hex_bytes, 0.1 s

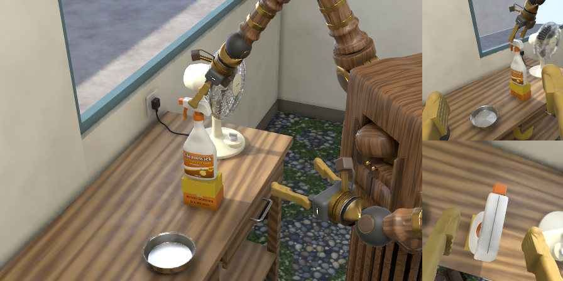R -55 800 1520, -54 82 19, 34 0 94, 70. L 160 710 980, -56 7 83, 82 -11 56, 100. Camera 1190, -1 53 85, 100 3 0

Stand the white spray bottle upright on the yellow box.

8427FF79D8008008004C7800800800800800800000
